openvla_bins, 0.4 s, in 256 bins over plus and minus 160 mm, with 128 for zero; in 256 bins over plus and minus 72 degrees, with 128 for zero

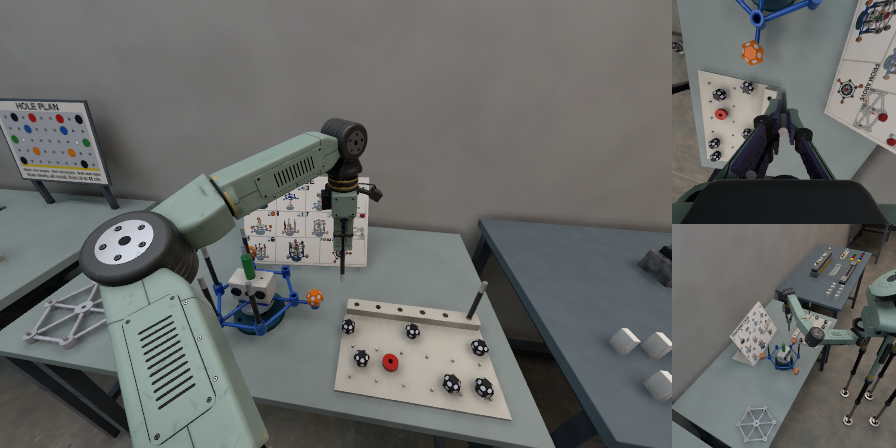R 16 43 607, 1 83 55, -6 -55 83, 9. Base. Camera 582, 0 -83 -55

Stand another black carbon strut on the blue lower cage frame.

57 111 140 128 126 127 0 128 128 128
